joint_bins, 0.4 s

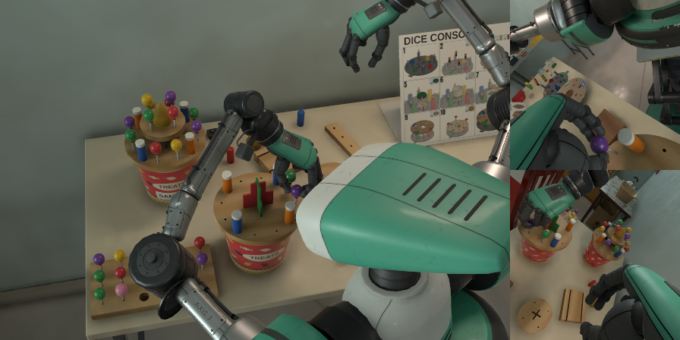R joints 142 73 -91 82 124 -99 -38, 479 -370 357, -1 0 -100, 49 87 -1, 22, tips 15 28 125, 24 65 126, 7 65 126, -10 40 66, -22 40 59. L joints 104 8 -68 82 123 -96 -59, 397 -98 223, -5 1 -100, 78 63 -4, 18, tips 15 -29 124, 24 -62 125, 6 -62 126, -10 -43 57, -22 -42 51. Torso joints 143. Base. Camera -137 486 1126, 51 -45 -73, -66 -75 0

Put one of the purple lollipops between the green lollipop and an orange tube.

128 128 128 128 128 128 128 59 128 128 128 128 128 128 128 128 128 128 128 128 128 128 128 126 129 127 130 126 129 127 6 128 128 128 128 128 128 128 128 128 128 128 128 128 128 128 128 128 128 128
